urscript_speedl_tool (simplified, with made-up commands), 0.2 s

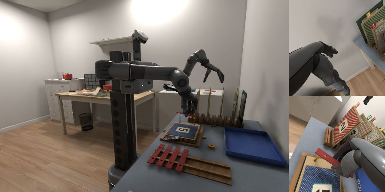R 228 255 773, 0 100 0, 75 0 66, 15, tips 17 32 123, 25 64 124, 6 64 124, -13 42 57. L 503 116 1097, 0 100 0, -89 0 46, 96, tips 17 13 122, 29 -106 123, 6 -107 125, -18 -107 121. Base. Camera 348, -1 19 98, 100 3 0

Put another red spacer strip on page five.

right: speedl(in_tool([0.053, 0.071, 0.003, 0.01, -0.01, -0.72]), a=5)
right: rq_move(254)
right: set_thumb([0.000, 0.000, 0.000])
right: set_index([0.000, 0.000, 0.000])
right: set_middle([0.000, 0.000, 0.000])
right: set_ring([0.000, 0.000, 0.000])
left: speedl(in_tool([0.000, 0.000, 0.000, 0.00, 0.00, 0.00]), a=5)
left: rq_move(0)
left: set_thumb([0.000, 0.000, 0.000])
left: set_index([0.000, 0.000, 0.000])
left: set_middle([0.000, 0.000, 0.000])
left: set_ring([0.000, 0.000, 0.000])
set_base([0.000, 0.000, 0.00])
